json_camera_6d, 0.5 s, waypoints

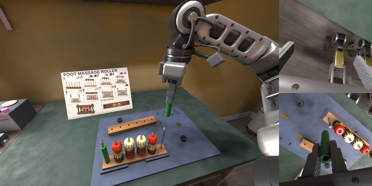R 102 15 333, 0 86 51, -44 46 -77, 17. L -366 174 96, 0 86 51, 88 -24 41, 110. Base. Camera 1214, 0 -86 -51
{"right": {"position": [0.102, 0.015, 0.333], "rotation": [0.898, 0.226, -0.379, -0.441, 0.461, -0.770], "gripper": 0.017}, "left": {"position": [-0.366, 0.174, 0.096], "rotation": [-0.479, -0.446, 0.756, 0.878, -0.244, 0.412], "gripper": 0.110}, "base": [0.000, 0.000, 0.000]}

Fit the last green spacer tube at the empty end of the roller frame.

{"right": {"position": [0.096, 0.135, 0.389], "rotation": [0.895, 0.225, -0.385, -0.447, 0.456, -0.770], "gripper": 0.011}, "left": {"position": [-0.366, 0.173, 0.096], "rotation": [-0.479, -0.447, 0.756, 0.878, -0.244, 0.412], "gripper": 0.110}, "base": [0.000, 0.000, 0.000]}
